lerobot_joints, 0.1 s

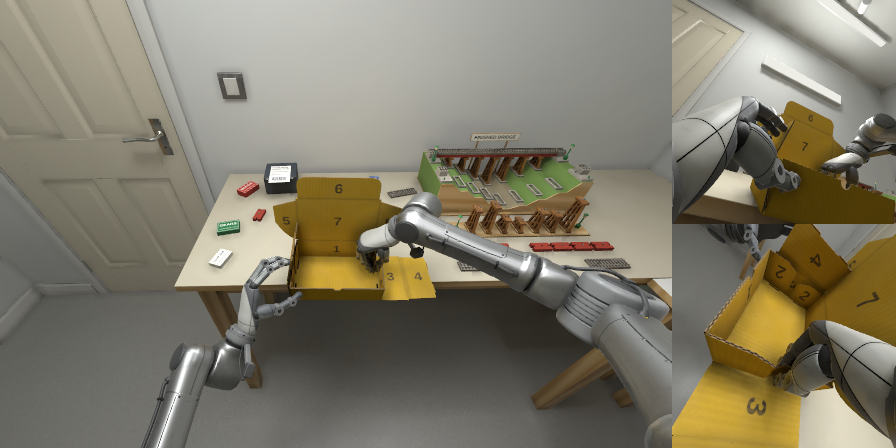R joints 47 41 -53 97 71 -61 -24, 648 -116 869, 5 -8 -100, 23 97 -7, 0, tips 17 40 134, 23 53 134, 6 55 135, -11 56 131. L joints -6 8 -3 104 139 -34 -78, 552 95 940, 56 -83 0, -51 -34 -79, 71, tips 12 -8 134, 24 -95 136, 6 -96 135, -11 -92 131. Torso joints 773. Base. Camera 136 -1 1480, 75 -2 -66, -2 -100 0
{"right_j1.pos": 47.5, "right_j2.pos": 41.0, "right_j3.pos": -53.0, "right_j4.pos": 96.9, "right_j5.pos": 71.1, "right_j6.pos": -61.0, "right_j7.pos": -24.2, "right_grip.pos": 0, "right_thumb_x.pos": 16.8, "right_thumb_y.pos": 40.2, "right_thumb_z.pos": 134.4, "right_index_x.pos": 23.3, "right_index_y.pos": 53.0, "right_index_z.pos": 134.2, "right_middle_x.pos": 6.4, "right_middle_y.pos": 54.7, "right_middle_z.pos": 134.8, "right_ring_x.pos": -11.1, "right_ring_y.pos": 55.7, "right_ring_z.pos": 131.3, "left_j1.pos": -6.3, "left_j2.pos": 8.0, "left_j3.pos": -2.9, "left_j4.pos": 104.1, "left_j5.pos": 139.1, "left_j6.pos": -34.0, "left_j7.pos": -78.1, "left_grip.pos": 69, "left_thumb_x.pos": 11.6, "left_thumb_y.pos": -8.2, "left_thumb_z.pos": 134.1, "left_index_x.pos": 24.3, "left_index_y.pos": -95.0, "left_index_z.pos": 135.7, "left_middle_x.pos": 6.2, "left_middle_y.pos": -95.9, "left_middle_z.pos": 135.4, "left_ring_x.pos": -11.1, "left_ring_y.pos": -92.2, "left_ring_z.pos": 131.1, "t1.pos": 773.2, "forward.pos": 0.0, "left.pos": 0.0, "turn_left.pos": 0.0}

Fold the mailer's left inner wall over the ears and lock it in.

{"right_j1.pos": 47.1, "right_j2.pos": 40.7, "right_j3.pos": -53.4, "right_j4.pos": 95.9, "right_j5.pos": 71.0, "right_j6.pos": -60.7, "right_j7.pos": -24.6, "right_grip.pos": 0, "right_thumb_x.pos": 20.1, "right_thumb_y.pos": 66.7, "right_thumb_z.pos": 123.2, "right_index_x.pos": 22.0, "right_index_y.pos": 40.9, "right_index_z.pos": 129.2, "right_middle_x.pos": 6.0, "right_middle_y.pos": 47.9, "right_middle_z.pos": 131.3, "right_ring_x.pos": -11.1, "right_ring_y.pos": 53.0, "right_ring_z.pos": 130.2, "left_j1.pos": -5.4, "left_j2.pos": 7.6, "left_j3.pos": -2.4, "left_j4.pos": 102.8, "left_j5.pos": 139.3, "left_j6.pos": -35.9, "left_j7.pos": -79.1, "left_grip.pos": 52, "left_thumb_x.pos": 11.6, "left_thumb_y.pos": -15.2, "left_thumb_z.pos": 134.1, "left_index_x.pos": 24.3, "left_index_y.pos": -90.4, "left_index_z.pos": 135.6, "left_middle_x.pos": 6.2, "left_middle_y.pos": -94.3, "left_middle_z.pos": 135.4, "left_ring_x.pos": -11.1, "left_ring_y.pos": -90.6, "left_ring_z.pos": 131.1, "t1.pos": 772.6, "forward.pos": 0.0, "left.pos": 0.0, "turn_left.pos": 0.0}
